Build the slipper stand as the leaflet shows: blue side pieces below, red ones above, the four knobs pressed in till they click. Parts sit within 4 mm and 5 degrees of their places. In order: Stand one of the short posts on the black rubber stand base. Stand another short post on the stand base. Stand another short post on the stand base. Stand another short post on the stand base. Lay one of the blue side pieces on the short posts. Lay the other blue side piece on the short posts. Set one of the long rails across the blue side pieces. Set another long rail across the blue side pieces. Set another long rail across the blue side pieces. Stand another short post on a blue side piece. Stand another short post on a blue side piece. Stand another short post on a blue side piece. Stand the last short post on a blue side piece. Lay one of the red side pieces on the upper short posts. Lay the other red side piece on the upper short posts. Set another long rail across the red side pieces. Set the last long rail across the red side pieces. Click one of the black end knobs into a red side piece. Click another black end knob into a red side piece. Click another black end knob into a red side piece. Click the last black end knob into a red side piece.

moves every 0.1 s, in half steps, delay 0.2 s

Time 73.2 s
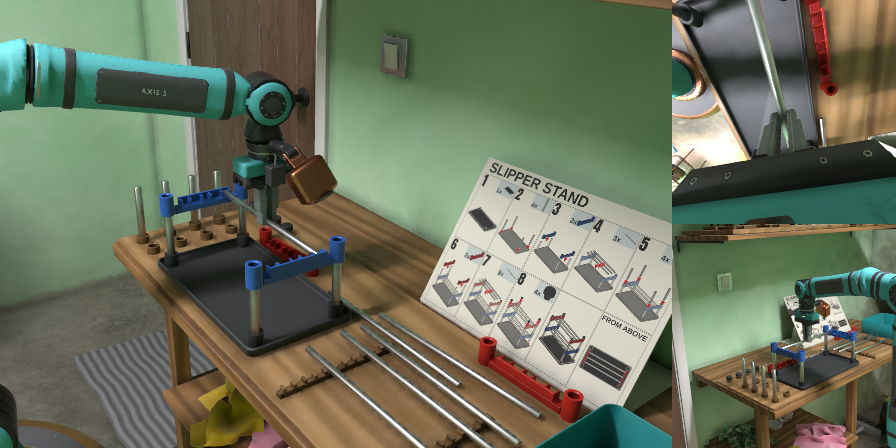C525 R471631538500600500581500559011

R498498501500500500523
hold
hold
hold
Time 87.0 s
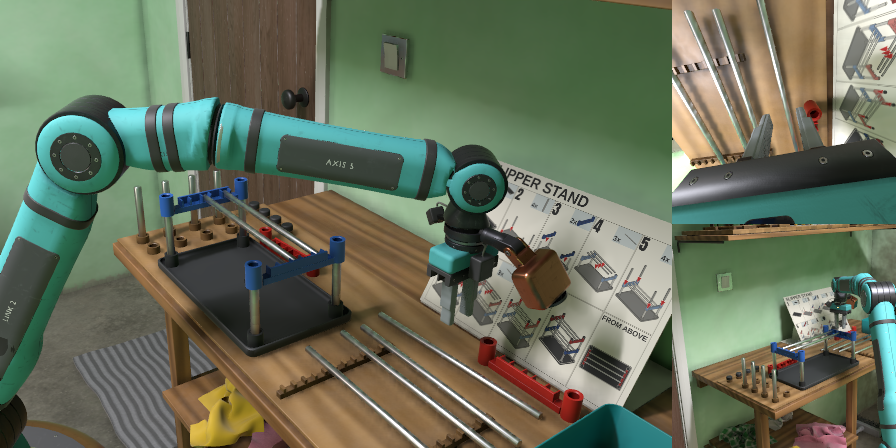C525 R552644478499600500577500563034

hold
hold
R497498503
R498496505
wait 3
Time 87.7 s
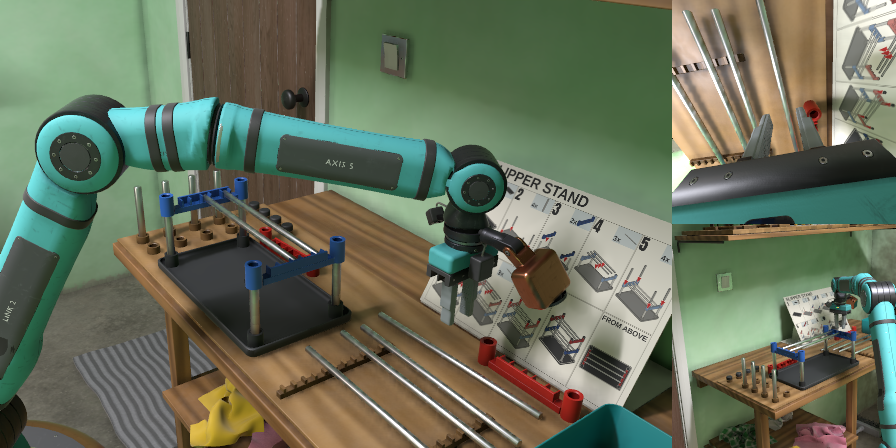C525 R552643478500600500577500563034

R498512501
R497530499
R497558499
R496576500
R496580500
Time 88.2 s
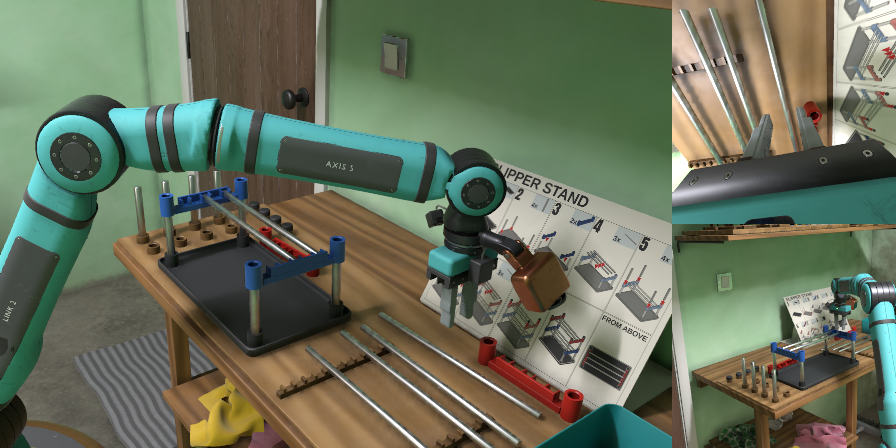C525 R552647478500600500577500563034

R496570500
R496548502
R496530502
R498512501
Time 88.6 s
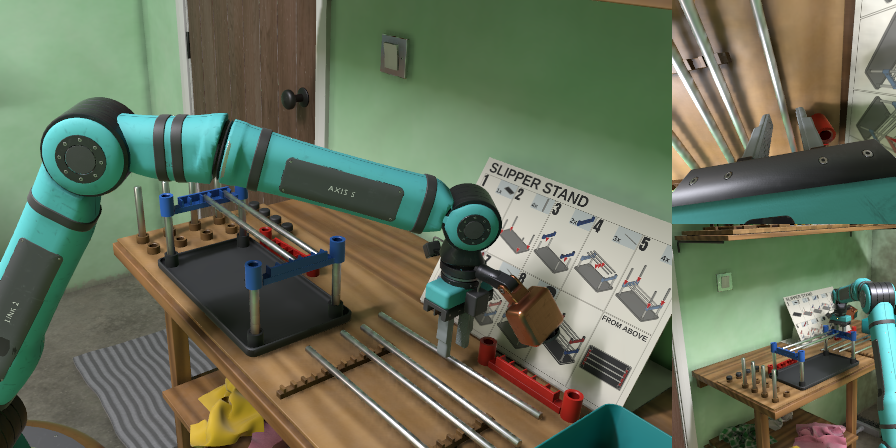C525 R552662478499600500577500563034

hold
hold
R498496501499500498466
hold
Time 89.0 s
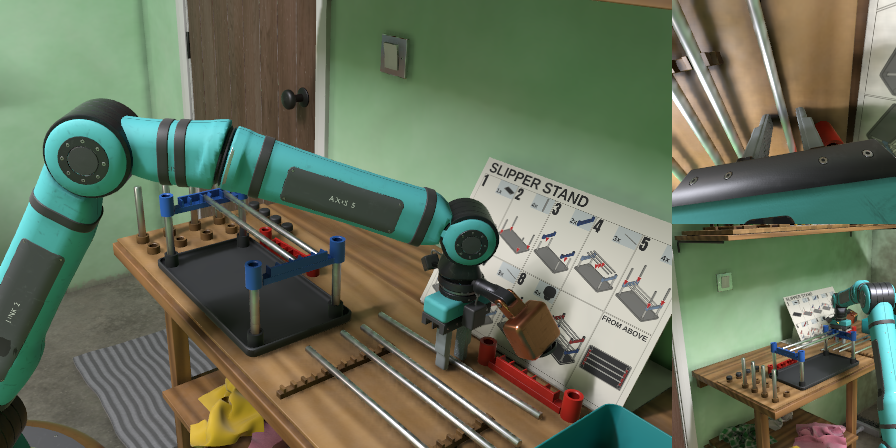C525 R552664478499600500577500563034

hold
hold
hold
hold
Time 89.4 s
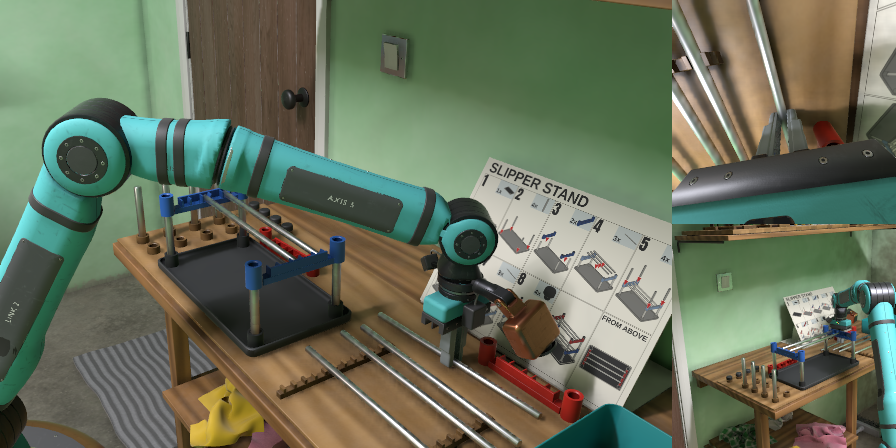C525 R552664478500600500577500563011

R499484503
R497466503
R494434507
R485410511
R474392522503502501500
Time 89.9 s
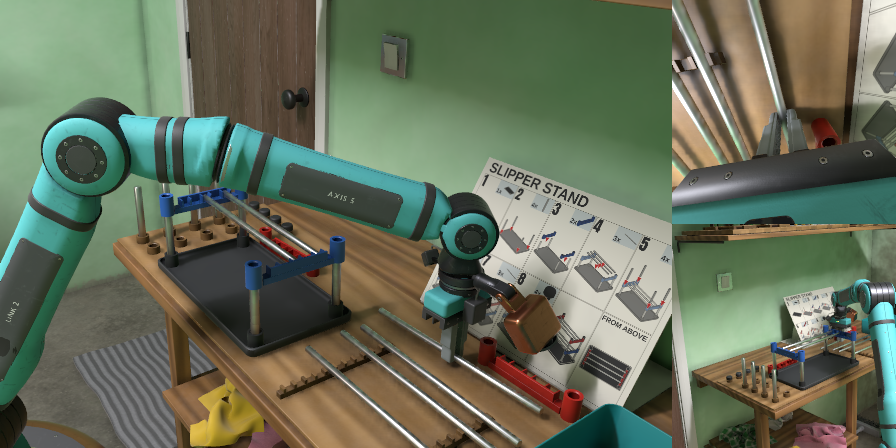C525 R552659478500600500577500563011

R460390534
R446396547503504501500
R433406552503504501500
R422416557503504501500
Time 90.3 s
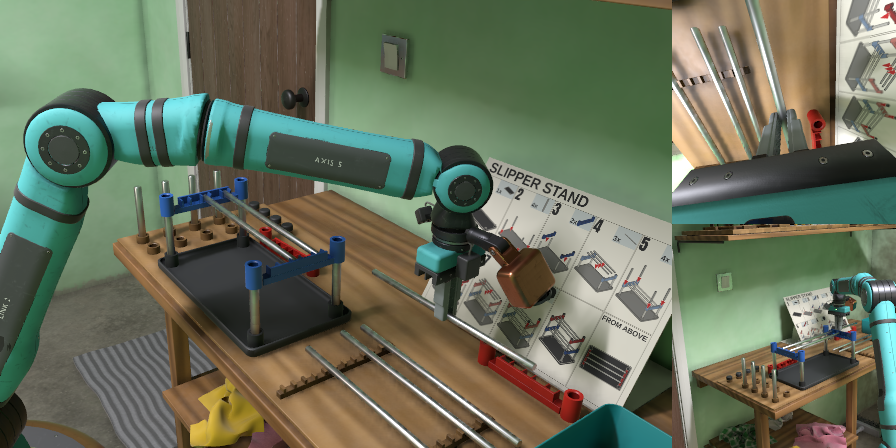C525 R546640484500600501578499562011

R414426558503504503500
R407436561
R401444559503502503500
R397454559503502501500
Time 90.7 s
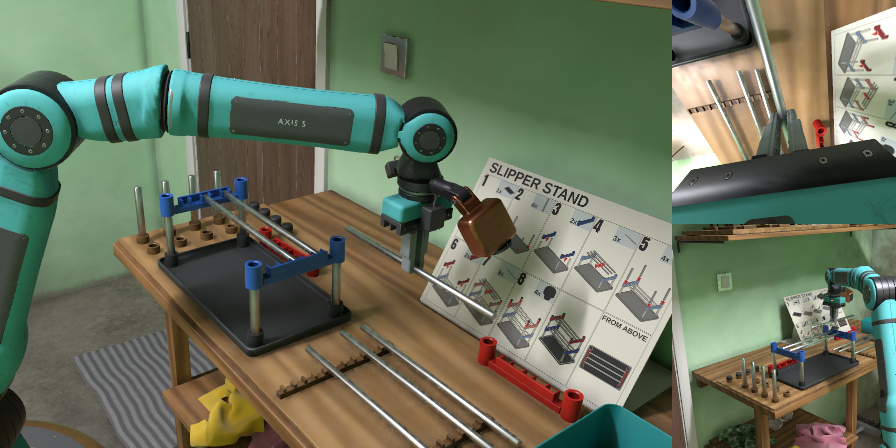C525 R531627494499600503580499560011

R394460556501502502500
R389468556501502502500
R386472553501502502500
R385480551
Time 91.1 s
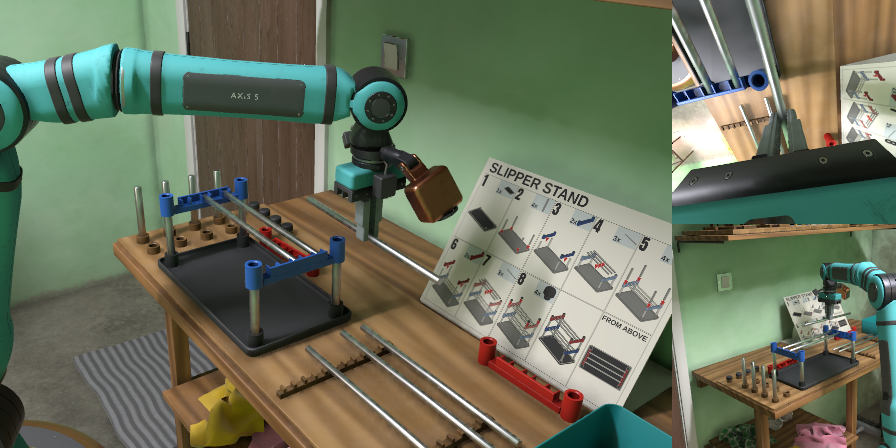C525 R511619505499600503581499559011

R383486548
R383492546498500501500
R381496542
R380502540498500501500
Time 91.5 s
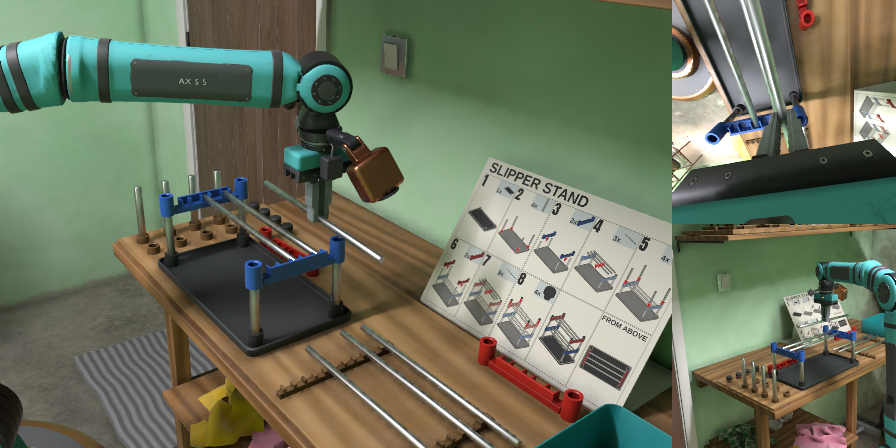C525 R490617514498600503581499558011

R381508538498500501500
R384514534497500499500
R391518531497498499500
R408522524
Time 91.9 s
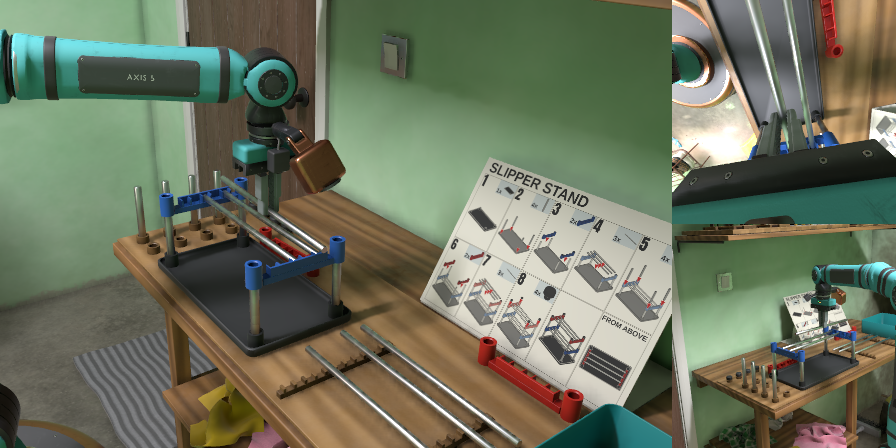C525 R469618521499600501581500558011

R427526518
R455526511500500500500
R478520505
R494512501
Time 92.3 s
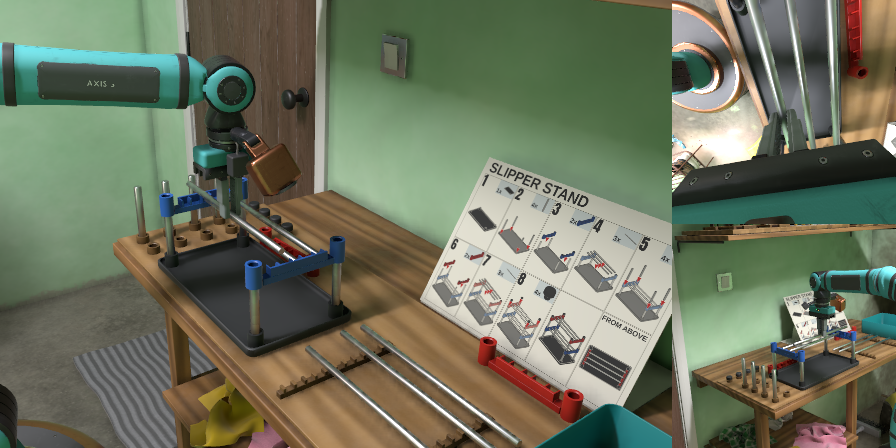C525 R455623525499600500581500559011

hold
hold
hold
hold
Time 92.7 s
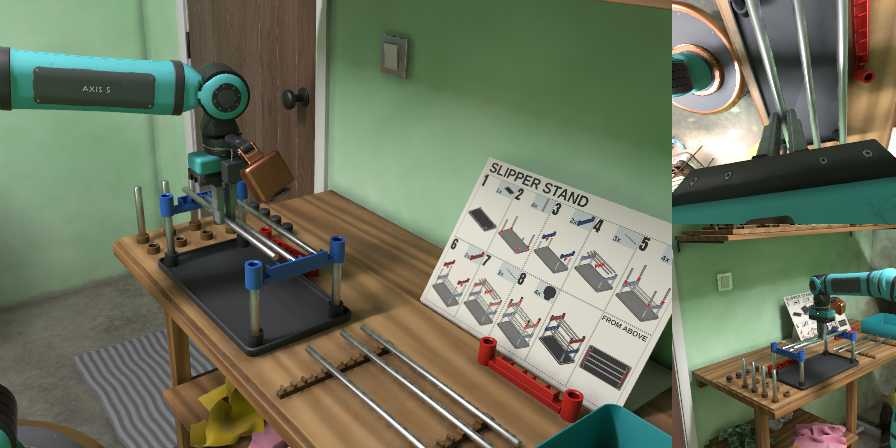C525 R454625525499600500581500559011

hold
hold
R498498496
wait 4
R497502499
R497508499499500498500
R497512499
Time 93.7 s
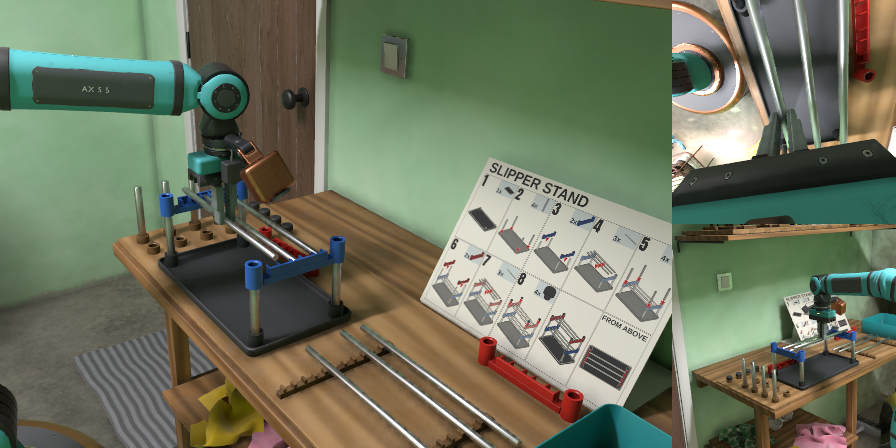C525 R454625524499600500581500559011

R497512499
R497510499
R497510499
R497510499
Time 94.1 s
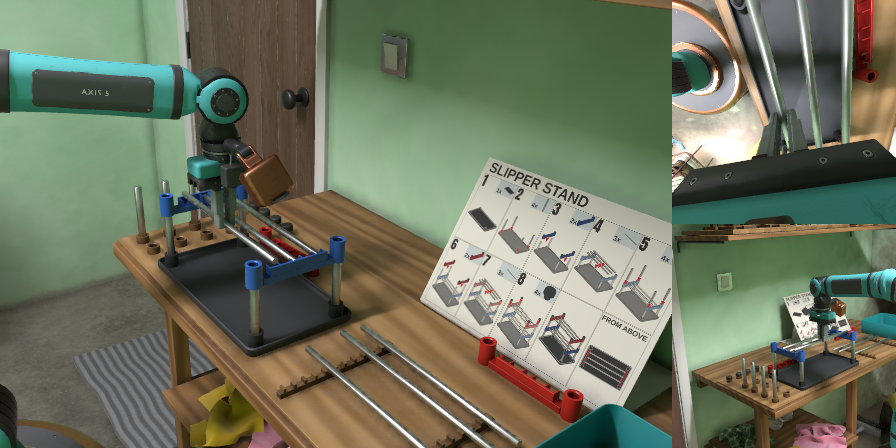C525 R454628524500600500581500559011

R498510501
R498512501
R497512499
R497508499
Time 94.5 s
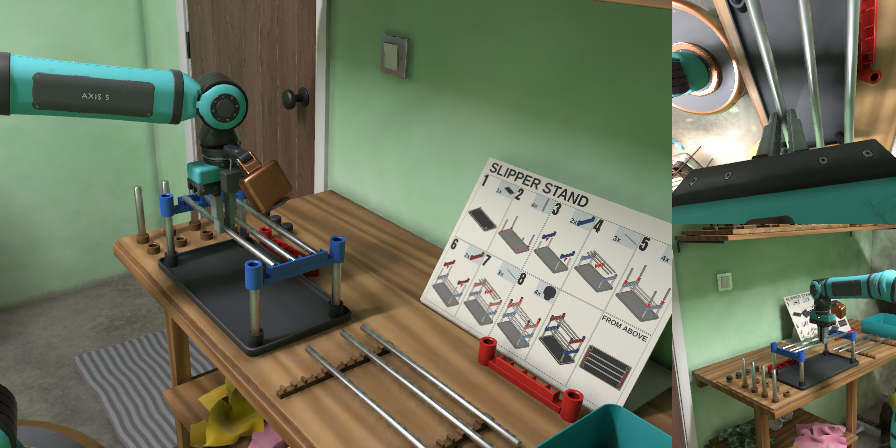C525 R454630524500600500581500559011

hold
hold
hold
R499500498500500500523
